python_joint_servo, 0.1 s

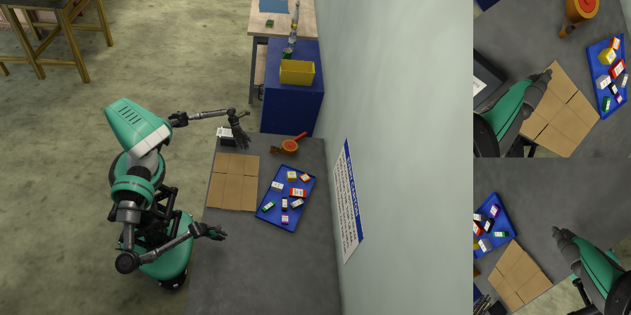R joints 9 62 -3 125 81 -70 116, 446 -184 930, 15 93 -35, 36 -38 -85, 30, tips 56 104 74, 27 143 97, 5 153 102, -17 145 98, -40 122 86. L joints 26 58 -2 84 90 -83 82, 527 373 921, 15 -93 -34, -37 -37 85, 28, tips 55 -104 74, 26 -141 100, 5 -153 102, -18 -145 97, -40 -120 89. Torso joints 233. Base. Camera 576 -1039 2457, -4 65 -76, 100 9 3
right.servo_j([0.158, 1.081, -0.055, 2.187, 1.406, -1.215, 2.031])
right.gripper.move(0.030)
right.move_thumb(0.056, 0.104, 0.074)
right.move_index(0.027, 0.143, 0.097)
right.move_middle(0.005, 0.153, 0.102)
right.move_ring(-0.017, 0.145, 0.098)
right.move_little(-0.040, 0.122, 0.086)
left.servo_j([0.448, 1.016, -0.035, 1.474, 1.573, -1.449, 1.423])
left.gripper.move(0.028)
left.move_thumb(0.055, -0.104, 0.074)
left.move_index(0.026, -0.141, 0.100)
left.move_middle(0.005, -0.153, 0.102)
left.move_ring(-0.018, -0.145, 0.097)
left.move_little(-0.040, -0.120, 0.089)
torso.move(0.233)
base.move(0.000, 0.000, 0.000)

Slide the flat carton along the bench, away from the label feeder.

right.move_thumb(0.056, 0.104, 0.075)
right.move_ring(-0.018, 0.144, 0.097)
right.move_little(-0.040, 0.124, 0.084)
left.servo_j([0.417, 0.992, -0.045, 1.445, 1.553, -1.412, 1.379])
left.move_index(0.026, -0.143, 0.097)
left.move_little(-0.040, -0.123, 0.085)
